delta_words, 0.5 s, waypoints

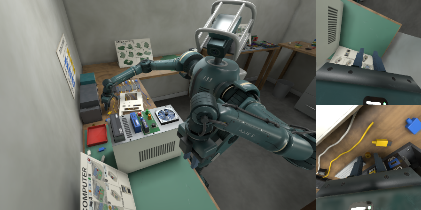R -368 733 925, -20 98 3, -16 0 -99, 33. L 112 433 285, 0 100 0, 49 0 -87, 27. Base. Camera 759, 1 60 80, 100 -2 0

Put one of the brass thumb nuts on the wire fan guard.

R down 8 tipaway 0 close 24 L right 0 B500500500
